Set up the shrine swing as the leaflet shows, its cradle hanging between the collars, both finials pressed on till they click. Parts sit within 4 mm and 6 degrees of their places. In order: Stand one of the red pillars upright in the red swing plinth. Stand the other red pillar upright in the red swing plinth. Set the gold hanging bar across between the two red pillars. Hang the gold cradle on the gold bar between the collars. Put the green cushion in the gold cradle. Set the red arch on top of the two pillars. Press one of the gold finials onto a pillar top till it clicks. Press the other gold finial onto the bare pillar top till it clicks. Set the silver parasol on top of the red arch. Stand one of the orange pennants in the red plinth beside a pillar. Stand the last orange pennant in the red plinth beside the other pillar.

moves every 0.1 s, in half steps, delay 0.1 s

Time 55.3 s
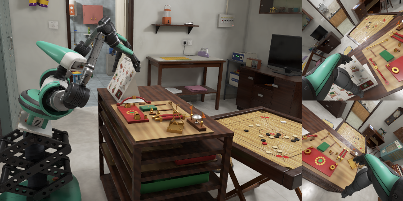C517 R470565593500600499593501536096t515488623i521606624m504606625r487607622l472604602e420587550 L453558697499600500407500464096t515512623i521394624m504394625r487393622l472396602e381558737

hold
R498494500 L498494500
R496486498e496488498 L496486498e498490498
R494474498500500498500e494478496 L494474498500500498500e496478498
R492462498e492466496 L492462496e492464498
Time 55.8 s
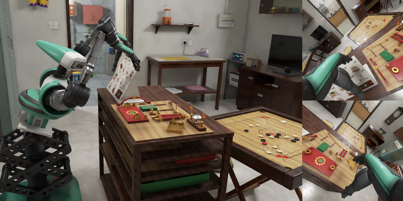C517 R469561593500600499593500536096t515488623i521606624m504606625r487607622l472604602e419584550 L452555697500600500407500464096t515512623i521394624m504394625r487393622l472396602e380556737

R494458498e494460498 L494456498e490456496
R498450498e494452500 L496450500e488450492
R500446500500500500500e498450506 L498446500502500500500e488448486
R500448502e498452504 L500450500e488450486
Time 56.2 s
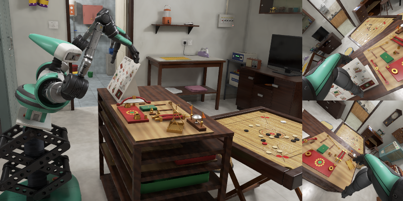C517 R468551593501600500593500536096t515488623i521606624m504606625r487607622l472604602e418574550 L451544696500600501407501464096t515512623i521394624m504394625r487393622l472396602e378545734

R500452500e496454502 L502452500e488452490
R500456500e492456498 L500456500e490454494
R500458500e490454496 L500458500e488454496
R498454500e490454498 L500456500e488452492
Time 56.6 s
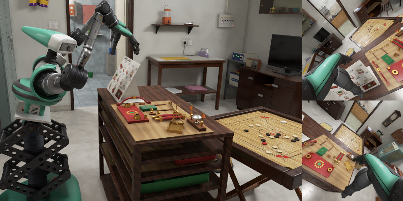C517 R468541593501600500593500536096t515488623i521606624m504606625r487607622l472604602e417564550 L451534696500600501407501464096t515512623i521394624m504394625r487393622l472396602e375535732

R500454500e494454502 L500454500e488452490
R502458500e492456500 L500458500e488454494
R502456500e492454500 L502456502e490454492
R500454502e494454502 L502454502e490454490
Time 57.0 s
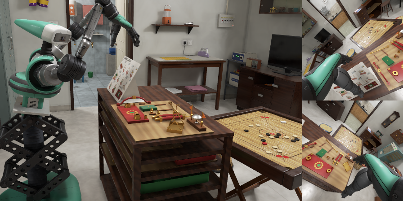C517 R469531593501600500593500536096t515488623i521606624m504606625r487607622l472604602e415553551 L451524696500600501407501464096t515512623i521394624m504394625r487393622l472396602e373524730

R500456502e494456502 L500456500e490454490
R500460500e494458502 L500460500e490456492
R502460500e496460502 L502460500e492458492
R502458500e496458504 L502460500e492458492
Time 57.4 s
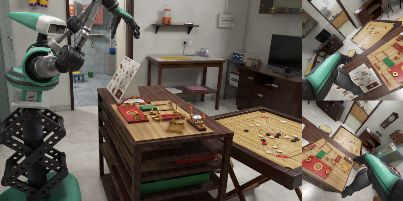C517 R469522593501600500593500536096t515488623i521606624m504606625r487607622l472604602e414544551 L451515696500600501407501464096t515512623i521394624m504394625r487393622l472396602e371515728

R502460502e496458504 L502460502e492458492
R500462502e498462504 L500462502e494460492
R502460500e500462506 L502460502e494460490
R502462500e500462506 L502462500498500500500e494460490
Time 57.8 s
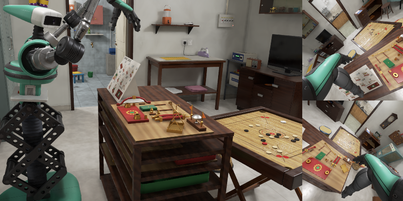C517 R469513593501600500593500536096t515488623i521606624m504606625r487607622l472604602e414535553 L452506697500600501407501464096t515512623i521394624m504394625r487393622l472396602e370506726

R502464502e500464506 L502466500e496462492
R502468500e502468506 L502468502e496466494
R502474500e502474506 L502474502e498468498
R502484502500500502500e502482502 L502484500e498476502
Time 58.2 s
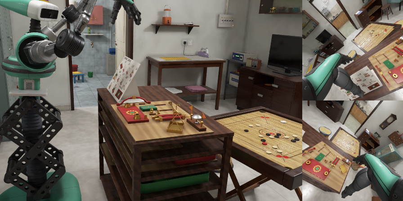C517 R470506593500600500593500536096t515488623i521606624m504606625r487607622l472604602e414529554 L452499697500600500407500464096t515512623i521394624m504394625r487393622l472396602e369498724

L502494500500500502500e500488502
Le502498498
L500498500500500500500
hold
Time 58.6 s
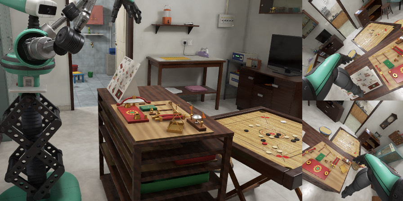C517 R470506593499600500593501536096t515488623i521606624m504606625r487607622l472604602e414528553 L453499697499600500407499464096t515512623i521394624m504394625r487393622l472396602e369497725

hold
hold
L498498500 B501496500
B504488500
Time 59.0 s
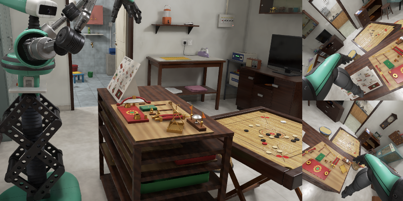C517 R470506593500600499593500536096t515488623i521606624m504606625r487607622l472604602e414527553 L453499697500600500407500464096t515512623i521394624m504394625r487393622l472396602e369497724

B508478500
R508504490500500500500 B512468500
B515459500
B517452500
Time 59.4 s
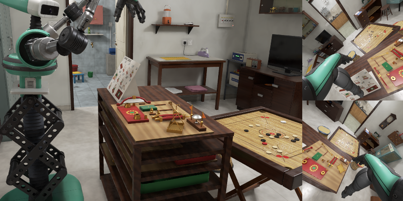C517 R479505583500600499593500536096t515488623i521606624m504606625r487607622l472604602e423527543 L461499687500600500407500464096t515512623i521394624m504394625r487393622l472396602e378497714

B519447501
B521442501
B523438500
B523436500
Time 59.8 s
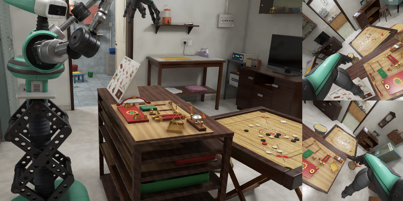C517 R496505564500600499593500537096t515488623i521606624m504606625r487607622l472604602e440527523 L479499667500600500407500464096t515512623i521394624m504394625r487393622l472396602e395497694

B523435500
B523436501
B522439501
B521443500
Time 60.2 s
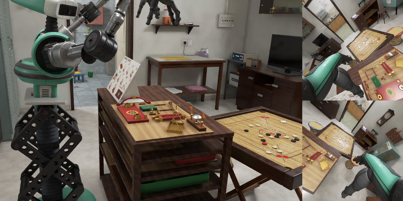C517 R516506541500600499593500537096t515488623i521606624m504606625r487607622l472604602e460527501 L499499644499600500407499464096t515512623i521394624m504394625r487393622l472396602e414497672

B519448500
B517454500
B514462500
B511470500
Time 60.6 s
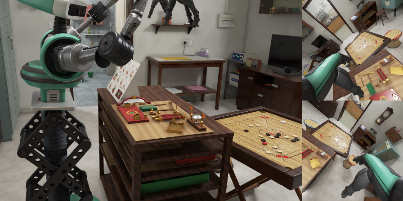C517 R531506524500600500593501537096t515488623i521606624m504606625r487607622l472604602e474527485 L513499628499600500407499464096t515512623i521394624m504394625r487393622l472396602e428497656

B507479500
B503489500
hold
hold
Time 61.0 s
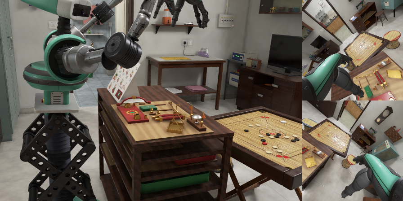C517 R534506519500600500593500537096t515488623i521606624m504606625r487607622l472604602e478527480 L517499623499600500407499464096t515512623i521394624m504394625r487393622l472396602e432497651

hold
hold
hold
hold
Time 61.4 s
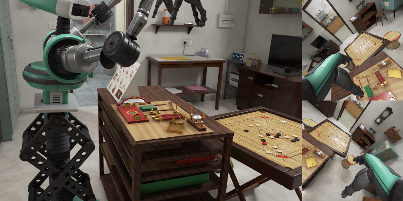C517 R534506521500600499593500537096t515488623i521606624m504606625r487607622l472604602e478527480 L516499624499600500407499464096t515512623i521394624m504394625r487393622l472396602e432497651

hold
hold
hold
hold
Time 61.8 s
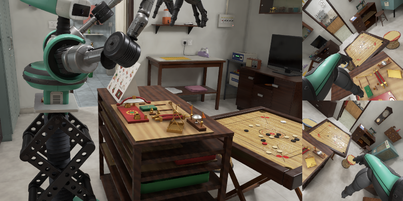C517 R533506520500600499593500537096t515488623i521606624m504606625r487607622l472604602e478527480 L516499624499600500407499464096t515512623i521394624m504394625r487393622l472396602e432497651

hold
L502502494498500500500
L502508490492500502500
L504514484486502502500
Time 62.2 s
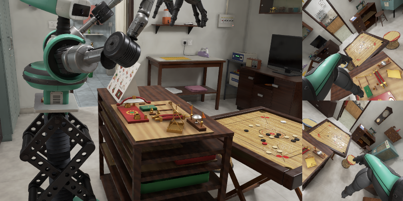C517 R534506520500600499593500537096t515488623i521606624m504606625r487607622l472604602e478527480 L516500622499600498407498464096t515512623i521394624m504394625r487393622l472396602e432497651

L504518478480502502500
L504522472474500504500e504510510
L504524464466500506500e504512512
L504526456460500508500e508518514
